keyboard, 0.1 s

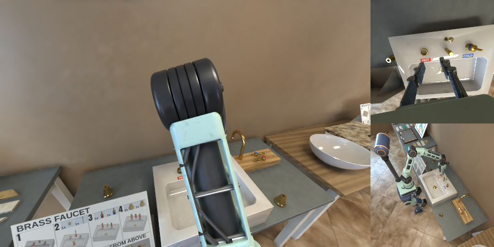R 10 492 520, -1 100 0, 90 1 43, 48. Base. Camera 764, 0 51 86, 100 0 0

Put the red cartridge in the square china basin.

> a24 f8 s9 q4
